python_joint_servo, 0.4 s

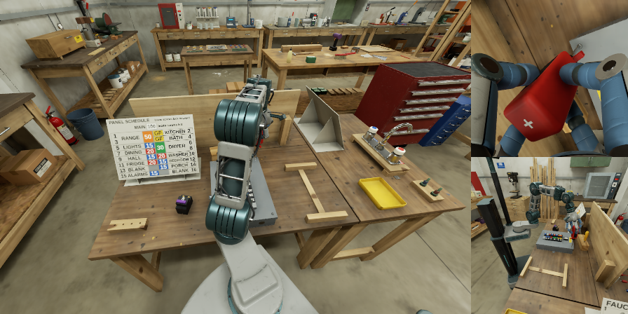R joints 12 42 11 93 -1 55 -133, 499 -409 258, 22 -28 -93, 21 95 -24, 36, tips 0 -27 156, 28 0 157, 0 28 158, -28 0 157. Torso joints 575. Base. Head -38 43. Camera 4 113 753, 58 -45 -68, -61 -79 0
arm.servo_j([0.214, 0.726, 0.196, 1.623, -0.014, 0.958, -2.314])
arm.gripper.move(0.036)
arm.move_thumb(0.000, -0.027, 0.156)
arm.move_index(0.028, 0.000, 0.157)
arm.move_middle(0.000, 0.028, 0.158)
arm.move_ring(-0.028, 0.000, 0.157)
torso.move(0.575)
base.move(0.000, 0.000, 0.000)
head.move(-0.658, 0.749)

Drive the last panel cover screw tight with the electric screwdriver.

arm.servo_j([0.214, 0.725, 0.211, 1.630, -0.016, 0.945, -2.311])
arm.gripper.move(0.022)
arm.move_thumb(0.000, 0.005, 0.136)
arm.move_index(-0.019, 0.002, 0.122)
arm.move_middle(0.000, -0.021, 0.121)
arm.move_ring(0.019, 0.002, 0.122)
